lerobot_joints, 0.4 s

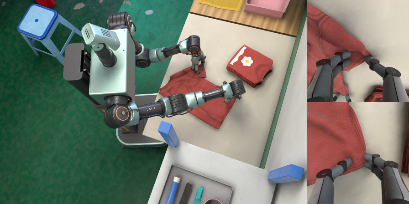R joints 49 -17 38 -4 -88 -29, 625 -36 21, -2 13 -99, 74 67 7, 28, tips 0 -23 146, 12 22 147, -12 22 147. L joints 4 -8 109 3 -106 -125, 456 165 20, 13 -17 -98, 58 81 -7, 33, tips 0 26 146, 12 -25 147, -12 -25 147. Torso joints 700. Base. Camera 433 -568 1695, -15 30 -94, 99 -1 -16
{"right_j1.pos": 49.1, "right_j2.pos": -17.0, "right_j3.pos": 38.4, "right_j4.pos": -3.7, "right_j5.pos": -87.9, "right_j6.pos": -29.1, "right_grip.pos": 22, "right_thumb_x.pos": 0.0, "right_thumb_y.pos": -23.3, "right_thumb_z.pos": 145.7, "right_index_x.pos": 11.5, "right_index_y.pos": 22.0, "right_index_z.pos": 146.9, "right_middle_x.pos": -11.5, "right_middle_y.pos": 22.2, "right_middle_z.pos": 147.0, "left_j1.pos": 4.0, "left_j2.pos": -7.5, "left_j3.pos": 109.1, "left_j4.pos": 2.6, "left_j5.pos": -105.7, "left_j6.pos": -124.5, "left_grip.pos": 26, "left_thumb_x.pos": 0.0, "left_thumb_y.pos": 25.6, "left_thumb_z.pos": 145.6, "left_index_x.pos": 11.5, "left_index_y.pos": -24.5, "left_index_z.pos": 147.0, "left_middle_x.pos": -11.5, "left_middle_y.pos": -24.8, "left_middle_z.pos": 147.0, "t1.pos": 699.7, "forward.pos": 0.0, "left.pos": 0.0, "turn_left.pos": 0.0}

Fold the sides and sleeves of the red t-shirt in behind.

{"right_j1.pos": 49.6, "right_j2.pos": -16.9, "right_j3.pos": 36.9, "right_j4.pos": -3.6, "right_j5.pos": -86.9, "right_j6.pos": -29.1, "right_grip.pos": 23, "right_thumb_x.pos": 0.0, "right_thumb_y.pos": -24.0, "right_thumb_z.pos": 145.8, "right_index_x.pos": 11.5, "right_index_y.pos": 22.4, "right_index_z.pos": 146.8, "right_middle_x.pos": -11.5, "right_middle_y.pos": 21.6, "right_middle_z.pos": 147.0, "left_j1.pos": 4.2, "left_j2.pos": -7.3, "left_j3.pos": 108.6, "left_j4.pos": 2.9, "left_j5.pos": -105.3, "left_j6.pos": -124.4, "left_grip.pos": 27, "left_thumb_x.pos": 0.0, "left_thumb_y.pos": 25.7, "left_thumb_z.pos": 145.9, "left_index_x.pos": 11.5, "left_index_y.pos": -24.7, "left_index_z.pos": 146.9, "left_middle_x.pos": -11.5, "left_middle_y.pos": -25.1, "left_middle_z.pos": 147.0, "t1.pos": 699.6, "forward.pos": 0.0, "left.pos": 0.0, "turn_left.pos": 0.0}
